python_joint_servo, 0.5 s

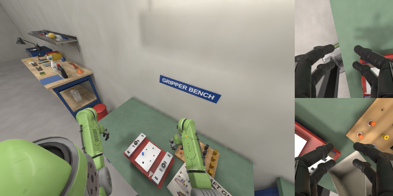R joints -17 -14 70 46 135 127 -139, 488 -71 178, -1 1 -100, 36 -93 -1, 35, tips 19 -25 146, 18 26 147, -18 25 146, -18 -25 146. L joints 45 -35 82 67 118 150 -137, 327 443 241, 0 0 -100, 87 -50 0, 35, tips 18 26 146, 18 -25 146, -18 -26 147, -18 26 147. Torso joints 845. Base. Camera 113 29 902, 72 25 -64, 33 -94 0
right.servo_j([-0.296, -0.239, 1.217, 0.795, 2.362, 2.220, -2.433])
right.gripper.move(0.035)
right.move_thumb(0.019, -0.025, 0.146)
right.move_index(0.018, 0.026, 0.147)
right.move_middle(-0.018, 0.025, 0.146)
right.move_ring(-0.018, -0.025, 0.146)
left.servo_j([0.784, -0.604, 1.423, 1.165, 2.061, 2.619, -2.386])
left.gripper.move(0.035)
left.move_thumb(0.018, 0.026, 0.146)
left.move_index(0.018, -0.025, 0.146)
left.move_middle(-0.018, -0.026, 0.147)
left.move_ring(-0.018, 0.026, 0.147)
torso.move(0.845)
base.move(0.000, 0.000, 0.000)

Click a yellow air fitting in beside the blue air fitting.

right.servo_j([-0.061, -0.043, 1.037, 0.723, 2.413, 2.121, -2.251])
right.move_thumb(0.019, -0.026, 0.146)
right.move_middle(-0.018, 0.026, 0.146)
right.move_ring(-0.018, -0.026, 0.146)
left.servo_j([0.783, -0.605, 1.423, 1.165, 2.060, 2.619, -2.386])
left.move_middle(-0.018, -0.026, 0.146)
left.move_ring(-0.018, 0.027, 0.147)
